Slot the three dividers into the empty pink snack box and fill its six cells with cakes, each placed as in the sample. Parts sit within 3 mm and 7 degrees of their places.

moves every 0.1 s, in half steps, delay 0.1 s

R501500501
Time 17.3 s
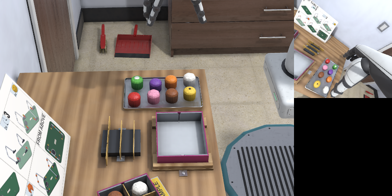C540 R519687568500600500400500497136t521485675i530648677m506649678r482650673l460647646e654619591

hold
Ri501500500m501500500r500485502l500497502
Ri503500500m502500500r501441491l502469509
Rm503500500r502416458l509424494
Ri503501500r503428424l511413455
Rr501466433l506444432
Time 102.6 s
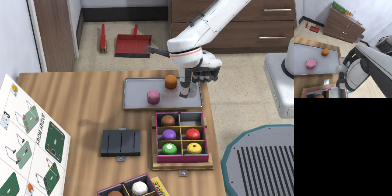C540 R531738541497600507550496587020t524537655i524594657m509563594r486559584l469558576e598632560

R497512423497536500500m500501498r500501498
R498516445497534500500
R500518470497528500500
R501516486497520500500
R502510496497510500500
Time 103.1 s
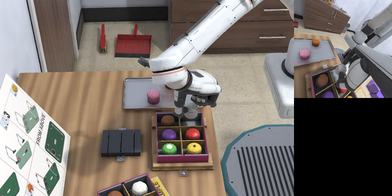C540 R531741522499600508575495566020t524537655i524594657m509564592r486560582l470559574e587644550

hold
Ri501496499
R501498501497500500500t500503499i501497499m500499502r500500501l500499501
Ri500497499m500499503r500500502l500499502
Rm500499503r500499503
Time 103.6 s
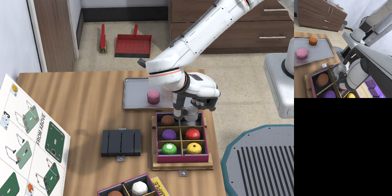C540 R531743521500600507578496563020t524537655i525594657m509563592r486560582l469559574e586645550

Rm500500503l501499502
R501504501
R501512501
R501522501
R503526500
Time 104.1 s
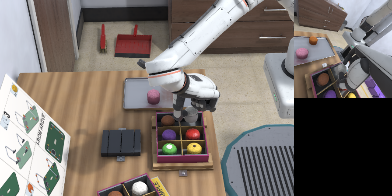C540 R530744521500600506577496563019t524537655i524594657m509563596r486558585l470557577e586645549

R501526501
R503524503
R503520503
R501512501
R501504501
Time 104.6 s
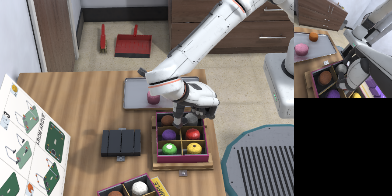C540 R531752521500600507578496563019t524537655i524594657m509563596r486558585l470557577e584647548

hold
hold
R501498501
Rt499502499r500500501
Rt500501500i500499500r500500501
R501500501t500499500i500501500r500500499
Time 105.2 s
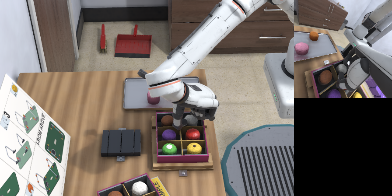C540 R531752521500600506578496563020t524537655i524594657m509563596r486558585l470557577e584647548

Rt500498500i500502500r500500499
Rt500497500i500503500
hold
hold
hold
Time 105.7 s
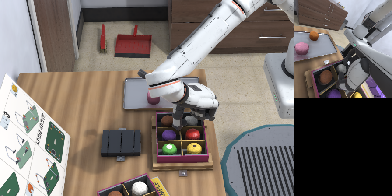C540 R531753521500600506578496563023t524535655i524597657m509563596r486558585l470557577e584647548

hold
Rt500498501
hold
R501492501t499494501i499504500m500500502r500500502l500500502
R501484501m500499505r500500503
R503472503t499497499i499503499m500499507l500500504
R503460503t500501499i500501499m500500506r500500503
R511438506t500502499r500500503
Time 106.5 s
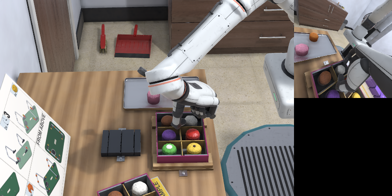C540 R531750521500600506578496563030t523530656i523601657m509562601r486558588l469557579e585646549

R524418514m500500502l500500502
R550420527501500501500t500501500r499500503l500500502
R578440543
R580466546r500499502l501499501
R568486538r500499502l501499501
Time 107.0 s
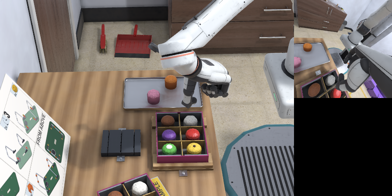C540 R540732526498600506577498563028t523532655i523601656m509562605r486558592l469557583e596634557

R547498527l501499501
R535500520
R519500512
R508500506
hold
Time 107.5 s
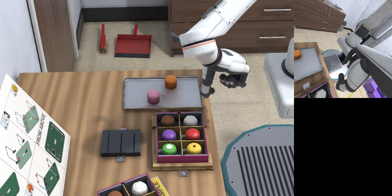C540 R552730533498600506577497563028t523532655i523601656m509562605r486557594l470556584e605627563

hold
R487498498500478500500t501504500i500499500
R472498493500454500500t501506500i501495500
R457498488500444500500
R444498487500444500500i500495500
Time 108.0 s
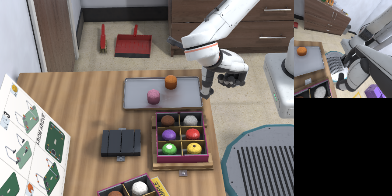C540 R549730532498600506566496575024t524535655i523600656m509562605r486557594l470556584e605628561

R438500483500444500500t500502499i500499499m500500499r500500499
R436500483501444501500t500499500i500499500m500500501r500500501
R434502485500446503500t500499500i500499500m499500500r501500500
R436506483500444503500t500501500i500496500m500500497r500500497l501500497
R437514485500444503500t500501500i500499500m499500500r500500499l501500500
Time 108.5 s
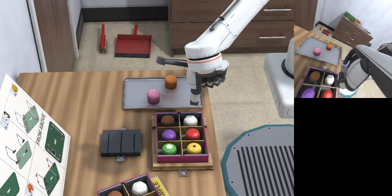C540 R533731527497600505520496598019t524537655i524595656m509562605r486557594l470556584e603631556

R437518485498444504500i500501500m500500501r500500501l500500501
R443528485497444503500r500500502
R450538487497444503500
R461550493498444504500
R473554498498446504500
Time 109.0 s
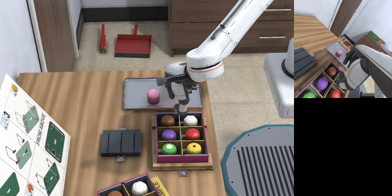C540 R516738522496600503468496594018t524538655i524595656m509562605r486557594l470555585e603631556

R487550498497456503500
R497538500497470503500
R501526501497484503500
R501518501499494501500
R501508501
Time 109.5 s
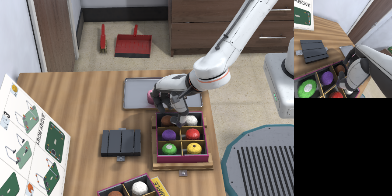C540 R512750522495600500437497578018t524538655i524595656m509562605r486557594l470555585e604630557

hold
hold
R504498499
R507498496
R506498495
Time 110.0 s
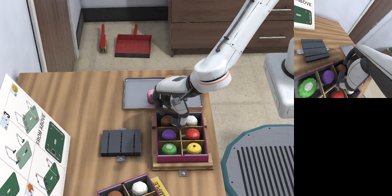C540 R513751521494600500437497577018t524538655i524595656m509562605r486557594l470555585e604630557

hold
hold
R503498500
hold
hold
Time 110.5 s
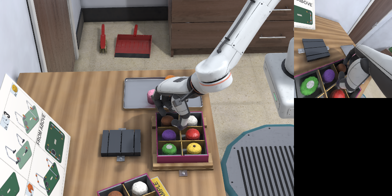C540 R513751520494600500437497577018t524538655i524595656m509562605r486557594l470555585e604630557

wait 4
R503498500
R501498499
R501498499
hold
hold
hold
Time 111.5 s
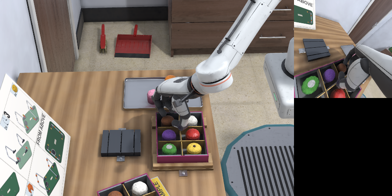C540 R513751520494600500437497577018t524538655i524595656m509562605r486557594l470555585e604630556

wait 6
R503498500
hold
R503498500
R501498499
hold
hold
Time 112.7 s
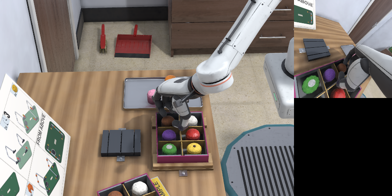C540 R514751519494600500437497578018t524538655i524595656m509562605r486557594l470555585e604630556

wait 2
Ri500499500
Ri500499501
R501494501t499494500i499505500
R501486501i499507500
R501474501i499506500
R503462503t500498500i500502500
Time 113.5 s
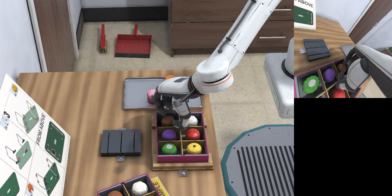C540 R514750519494600500437497577024t523534655i523599656m509562605r486557594l470555585e604630556

R510444505
R521420511i500499500
R546418523
R574436538
R582462541
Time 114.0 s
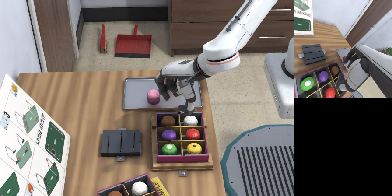C540 R518734521494600500437497577027t523532655i523601656m509562605r486557594l470555585e613624564

R571484535
R553496527501500499500
R536500521
R521500514
hold
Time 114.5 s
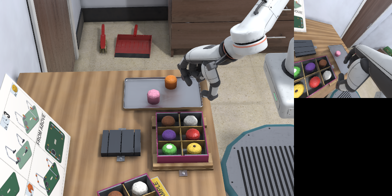C540 R535729530493600500437496577027t523532655i523601656m509562605r486557594l470555585e626619576

R503500503
R501500501
hold
hold
hold
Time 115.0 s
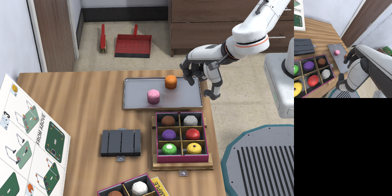C540 R536729530494600500437496577027t523532655i523601656m509562605r486557594l470555585e626619576

hold
hold
hold
